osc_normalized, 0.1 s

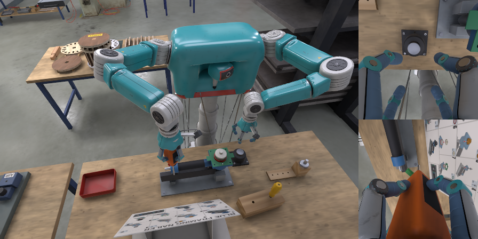R 516 -238 385, 0 -2 -100, 65 -76 1, 35, tips 0 -23 122, 24 0 122, 0 25 122, -24 0 122. L 341 102 216, 1 0 -100, 76 -65 0, 63, tips 0 39 123, 38 0 123, 0 -38 123, -38 0 123. Base. Camera 895 -209 962, -68 1 -73, 7 100 -5

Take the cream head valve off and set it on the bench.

[0.000, 0.000, 0.000, 0.000, 0.000, 0.000, 0.68, 0.000, 0.000, 0.000, 0.000, 0.000, 0.000, 0.000, 0.000, 0.000, 0.000, 0.000, 0.000, 0.060, -0.097, 0.079, 0.000, 0.000, 0.000, -0.02, 0.000, 0.000, 0.000, 0.000, 0.000, 0.000, 0.000, 0.000, 0.000, 0.000, 0.000, 0.000, 0.000, 0.000, 0.000]
